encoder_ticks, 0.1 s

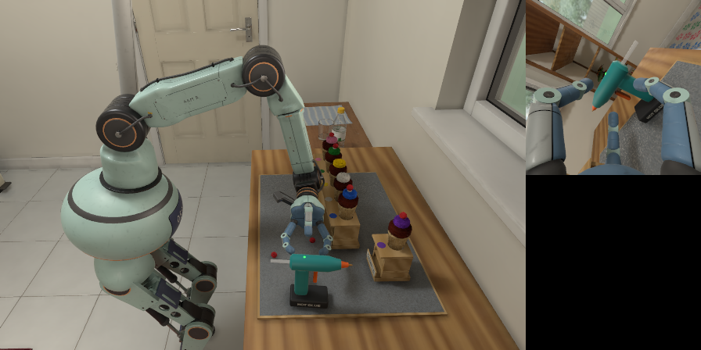R joints 0 57 100 -82 89 -14, 414 -246 886, -13 -99 -5, 0 5 -100, 67, tips 0 -41 146, 36 21 147, -36 21 147. Torso joints 259. Base. Camera 305 -843 1487, 1 83 -56, 100 -3 -3
2045,2693,3191,1118,3065,1884,67,0,-41,146,36,21,147,-36,21,147,259,0,0,2048

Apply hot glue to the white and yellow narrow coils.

2049,2693,3193,1115,3063,1886,67,0,-41,146,36,21,146,-36,21,147,259,0,0,2048
